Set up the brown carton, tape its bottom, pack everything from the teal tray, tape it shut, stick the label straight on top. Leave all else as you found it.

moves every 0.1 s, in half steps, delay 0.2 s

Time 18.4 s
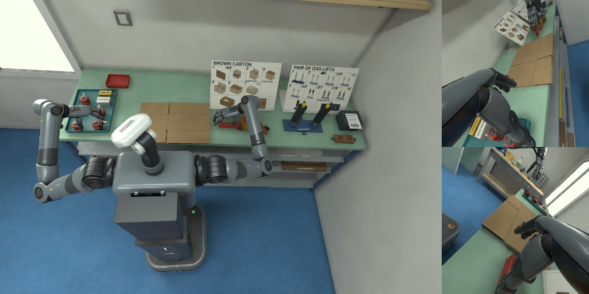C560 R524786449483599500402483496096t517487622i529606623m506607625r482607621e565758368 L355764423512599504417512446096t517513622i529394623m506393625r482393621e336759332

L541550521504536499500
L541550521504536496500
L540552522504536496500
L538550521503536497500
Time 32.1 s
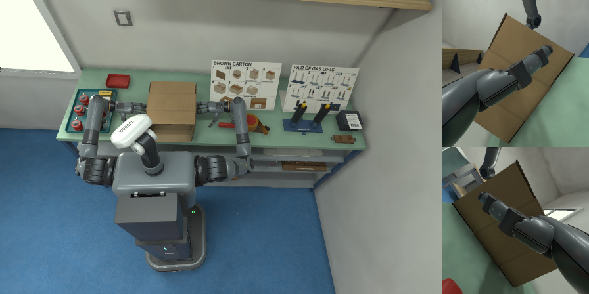C560 R493786467439576523421443478035t613551556i529601625m506603625r482604622e547772378 L396789461549582530413548511033t613449556i528401626m506399626r482397622e357773367

R486450489466500500500i501507498 L506448489466504498500i501495499
R486452489463500503500 L504452487463504495500r499494498
R486462489462500502500i501508497r500501500 L504460490462504493500i500496499
R487468490463500500500i501509497m500503500r500501500 L506464491462502493500i500498499
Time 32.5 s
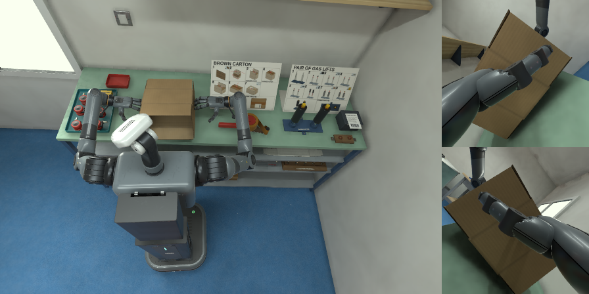C560 R492775465438578502422438495034t613551556i528600626m506603625r482606621e549768382 L396779459554584507416554499034t613449556i529399625m506398626r482397622e355769373

R487470490462500502500 L504466490465502493500r499494498
R487472487462500502500e506484511 L504470487465502493500i500499500
R487478487462502502500 L504472487462502493500
R487482487462502502500i501509497 L506478489462502493500r499493498
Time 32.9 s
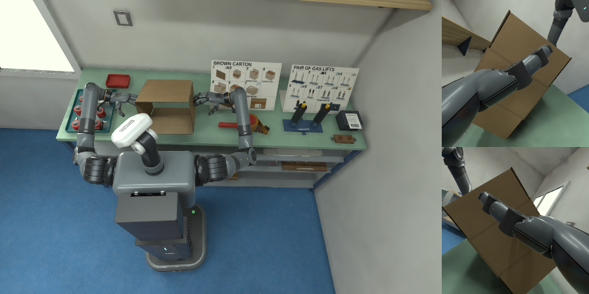C560 R491769462436575483423437511034t613551556i528600625m506603625r482607621e550765385 L395773456558580487419556486034t613449556i529399625m506398626r482397622e354765377

R487486487462502502500i501509497m500502500 L506480489463500495500i500499500m500494499
R487488487463502500500 L504482487463500495500e494490506
R486488486463502500500i501509497 L504482487465502493500i500499500e494490506
R489492486462502502500i501509497 L504486487465500493500m500493499
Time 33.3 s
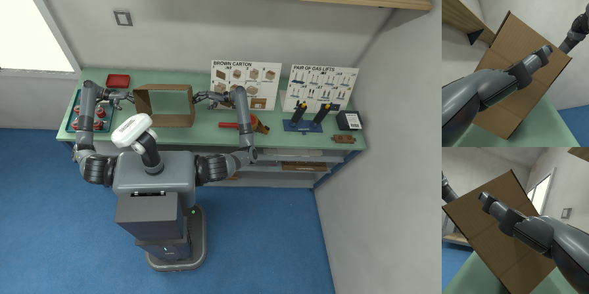C560 R489765459434565463425442532034t613551556i528601625m506603625r482607621e550764386 L395768453563569464423554467034t613449556i529399625m506398626r482397622e354763379

R489498486462502502500m500502500 L504490487463500495500i500499500
R487504487462502502500i501509497 L504494487463500495500i501495498
R487506487462502502500m500501500 L504496487463500495500
R487508485463502500500 L504500487463500495500
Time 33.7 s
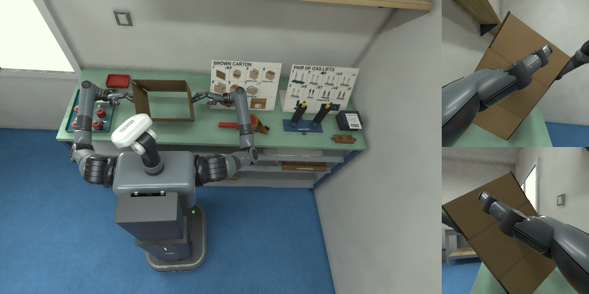C560 R488764457431550449428451549035t613551556i529602625m506603625r482607621e551764385 L394765450567553448426546451034t613449556i529398625m506398626r482397622e353762378

R487510485462502499500 L504502487463498495500i500497499m500494499
R487514485462502499500e508502489 L506504489463498495500i500498500r499493498
R487516485463502500500e507502487 L506508489465500496500i500499500
R489522486469500500500i501506497e503506489 L506514491470500496500
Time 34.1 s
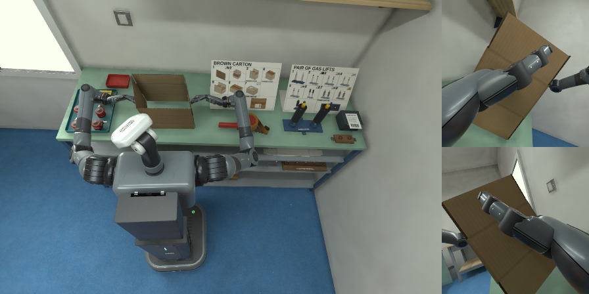C560 R487765454428534439431465563036t613551556i529603625m506603625r482607621e552765382 L393766447571534438429533437036t613449556i529397624m506397625r482396621e352764376

R489524489475500500500 L507516493477500497500
R490524493484500499500i501504498 L506516494486502497500i500501500
R491518494i501506498m500503500 L507514496
R493510496497496497500m500504500 L508508497i500497499m500496499
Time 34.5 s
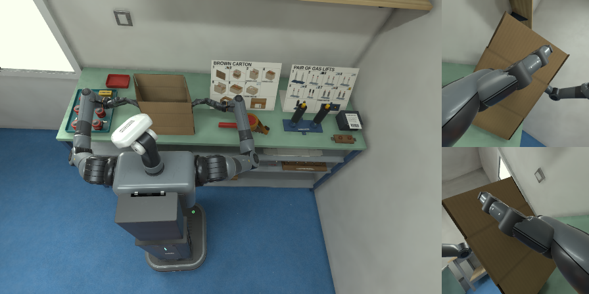C560 R486769452426523437432474569035t613551556i529603625m506602625r482607621e552767380 L393769446572524435431524432036t613449556i529397624m506396625r482396621e352765374

L507502498r500493498
R493502496i501504498
Ri500503499
R496500496t498491513i500495501m500498500r500497500 L504498499i500499500m500498500r500495499
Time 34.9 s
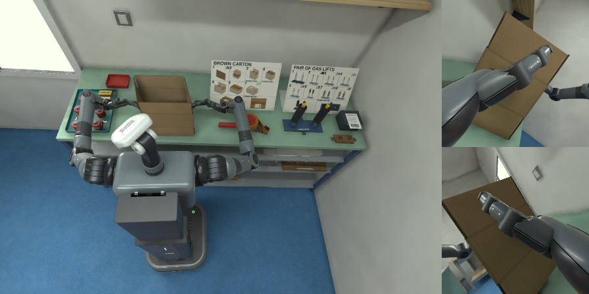C560 R486770452426523436432475569036t613551556i529604624m506603625r482607621e552767380 L393770446572524435431524432037t613449556i529396624m506396625r482395621e352765374

R513500496501496499500t485476536i499492501m500496500r500495500 L487496499501504499500m500499500r500499500
R531496497503498497500t463466552i499493500 L467490499504504499500
R540486500510500496500t437466552i500496500m500496500r500496500 L460478500511508500500t499513514i500498499m500499500r500501500
R534476502518500496500t417478535i500496500m500496500r500496500 L469462500520512503500t488535537
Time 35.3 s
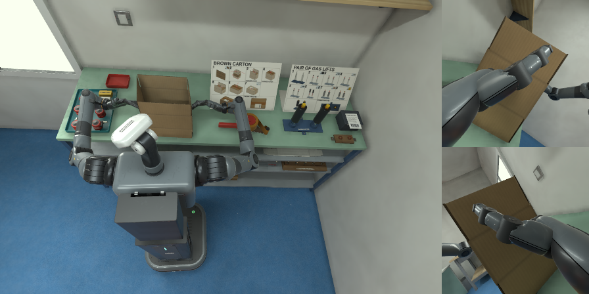C560 R490770452427525437432474568058t591523599i528596625m506599625r482602621e553767379 L389769446571526435430526434037t613449556i529396624m506395625r482393621e351764375

R518468504527500495500t437492516i500495500m500496500r500496500 L484452499527514504500t463549553
R506462503531502494500m500496500r500496500 L496446499530514504500t432548551
R500460503534504494500t489503500i500496500m500496500r500496500 L500442500533516504500t427532532e493470521
R500460503534502494500t497504500i500495500m500496500r500496500 L501442499533516504500t443516513e488462521
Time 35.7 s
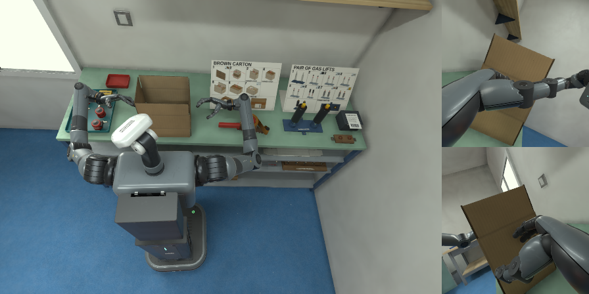C560 R494763453428541444431463562067t518509624i528591625m506595625r483597621e555764379 L385758446564542435423537448091t566503616i529397624m506394625r482393621e350759379

R501460504534502494500m500496500r500496500 L501442499533516504500i500497499e486460517
R499462504534504494500i500495500m500496500r500495500 L501442499533516504500t488503500e490462519
R497462503532504495500t500502500i500495500m500495500r500495500 L501442499531516502500t491501500e492460517
R499462501531502494500t500502500i500495500m500495500r500495500 L501444499530514504500t493500500e489458514
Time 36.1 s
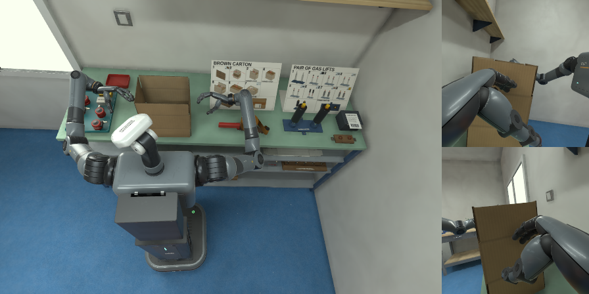C560 R494755455429557459430451553058t517513624i527586625m506590625r483592621e557762379 L386746446554560441416545469096t524513622i529395624m506394625r482393621e348751384

R497462503532502493500i500495500m500495500r500495500 L503444497531514505500e490460516
R493462504534504494500t500502500i500495500m500495500r500495500 L503442497533516504500e492458514
R486462503532504495500t500502500i500495500m500495500r500495500 L503444497533516504500t499500500e493458513
R480464503532502495500t500502500i500495500m500495500r500495500 L507448498533514504500e497464514
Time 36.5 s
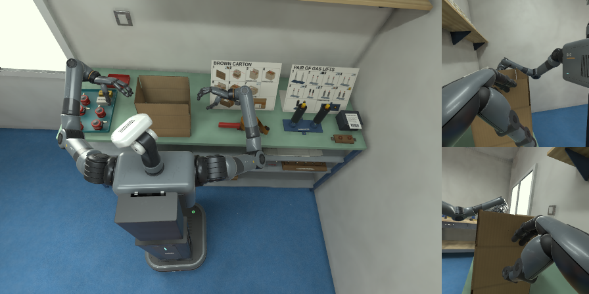C560 R493748456431568475429444542051t517514624i527580625m506584625r484587621e559760379 L386735446546573450413547487096t518513622i529395624m506394625r482393621e346741387

R476462505534502494500t500503500i500495500m500494500r500495500 L524458504531514502500e502466516
R473462505534504494500t500503500i500495500m500494500r500495500 L541470509530516504500e506468517
R473464505532504495500t500504500i500495500m500494500r500495500 L557480513531516505500e514478522
R476466505532502495500t500504500i500495500m500494500r500495500 L567486515533514504500e514478522
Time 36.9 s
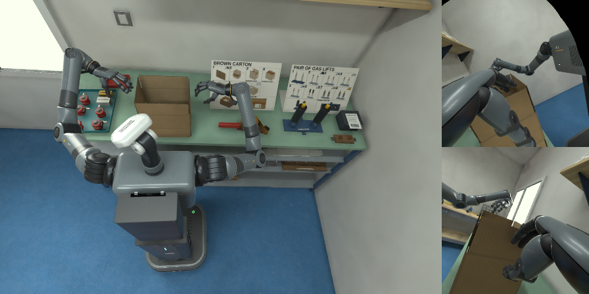C560 R487739458435576497427437526041t517518624i526573625m506577625r484580621e559759380 L392726447538586467411544512096t517513622i529395624m506394625r482393621e346733390

R480472503527502495500t500504500i500495500m500494500r500495500 L569492515531514502500e514478520
R484478502520502497500t500504500i500495500m500494500r500495500 L564496515531514502500e519486521
R492488500511502500500t500504500i500495500m500494500r500495500 L548506511524510501500
Rt500505500i499495500m500494500r500495500 L530514507516506501500
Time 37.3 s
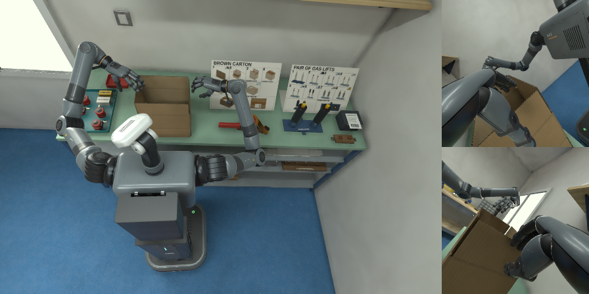C560 R483734459437577512425436516030t517522624i525567625m506569625r485574621e558759382 L406725452533593484412536531096t517513622i529395624m506394625r482393621e350729395

R500500500500500500500t500505500i499495500m500494500r500495500 L514510503
Rt500505500i499495500m500494500r500495500
Rt500505500i499494500m500494500r500495500
Rt500505500i499494500m500494500r500495500
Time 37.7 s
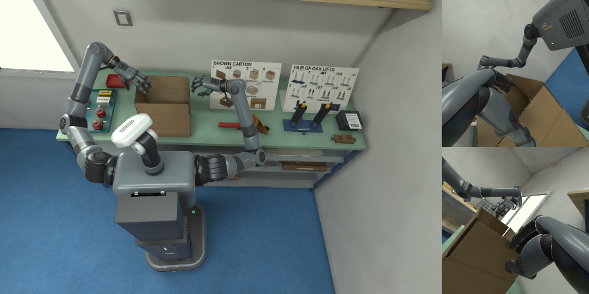C560 R483734459437576513425435516019t517527624i525562625m506563625r485569621e558759382 L409727452532594488412534534096t517513622i529395624m506394625r482393621e351730396

R500500500t500506500i499494500m500494500r500495500
Rt500506500i499494500m500494500r500495500
Rt500506499i499494499m500494499r500495500 L500500500
R496502501500498500500t500506499m500495499r500495500 L506500497500498500500
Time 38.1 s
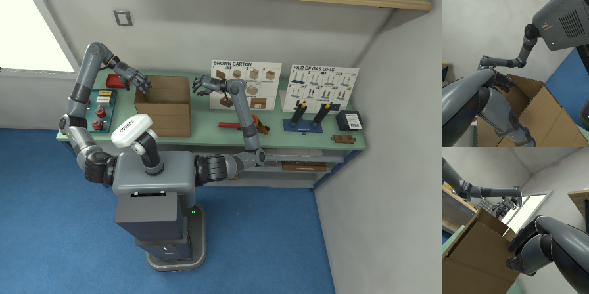C560 R483734459437576513425435516004t517534624i524554625m506555625r486562621e558759382 L409727452532594488412534534096t517513622i529395624m506394625r482393621e351730396

R483510512500490500500t500505500r500494500 L524504490500492500500
R472516520500486500500t500504500r500494500 L539508483500486500500
R465518522500486500500t500504500r501494500 L549510484500486500500
R461516515500490500500t501505498i500497499m500499499 L552508487500490500500
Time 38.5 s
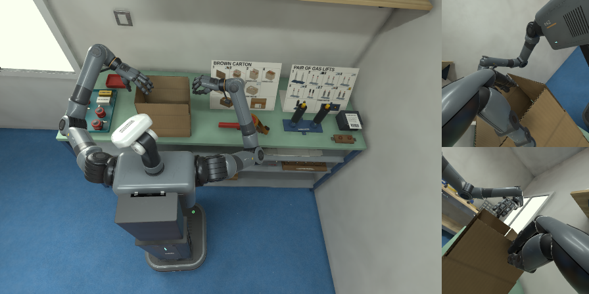C560 R480736461436576509424435511000t517539624i524552624m506551624r487556621e555759386 L414728450532594489410534529096t517513622i529395624m506394625r482393621e350732395

R463512506t502514494i499491497m500496498 L547506492
R470506502t501506498i500496499m500499500 L537506497
R483504500501500499500t501503499i500499500 L521504498
Rt501502499 Lt499494503
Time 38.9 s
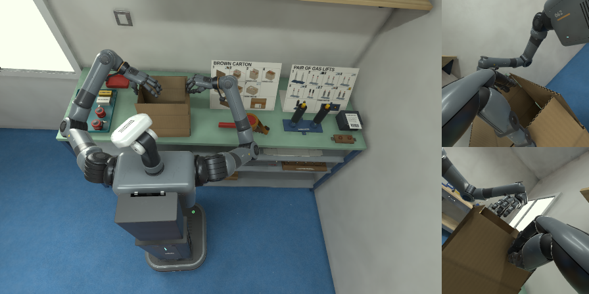C560 R472738463436576506424435508000t516540623i524549624m506550624r487552621e551759390 L424729449532594491409533525096t517518620i529395624m506394625r482393621e351734395

R496502499500500500500i500501500 L501502501500500497500t499492503
Lt499491503
Lt499491503
Lt499491503
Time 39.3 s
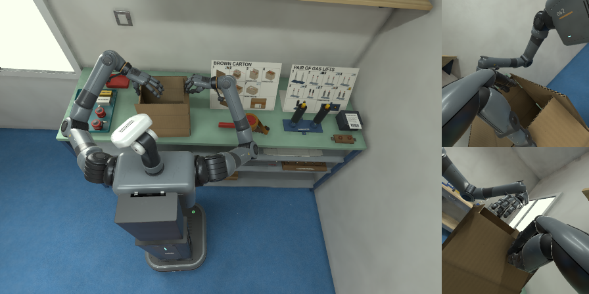C560 R472738463436576506424436507000t516538623i524549623m506550624r487552621e551759390 L425729449533594491409534524096t518517621i529395624m506394625r482393621e351735395

L501500499t498491503
Lt498491503
R489508500499500499500t500503499 L511506500t498491503
R475516500499500496500i500502501 L527516501
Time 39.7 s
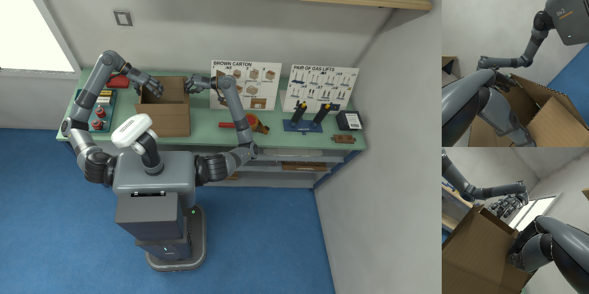C560 R472738463436577506424436507000t516538623i524549623m506550624r487552621e551759390 L425730449533594491409534524096t517514621i529395624m506394625r482393621e351735395

R463526500500500492500e497496506 L538530501501500501500e509508506
R458534501500500489500 L545546499503500506500e509506506
R459538502498500487500 L542554499504502513500t500493502e513510507
R467536502500502489500 L537558500506502520500e516506510
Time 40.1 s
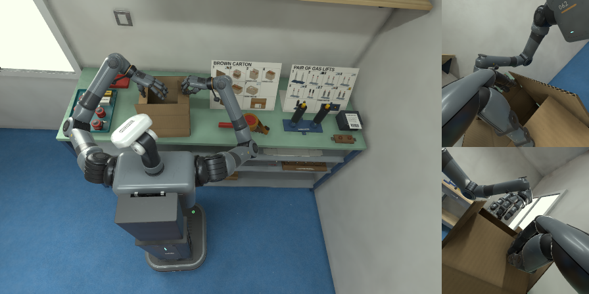C560 R465742463440580505420440507000t516539623i524550624m506550624r487552621e550758392 L432735449530595492408531524096t516512622i529395624m506394625r482393621e353736396

R477534503500502492500t501508497i500497498m500499499 L528558500507500524500t501494502
R484530502498500493500t503520492i499489495m500495497 L521556498509500528500
R490516502499504496500t505530484i499483491m500492495 L516550498509500528500
R494496503500512500500i499483491 L511538500506500523500t501496502
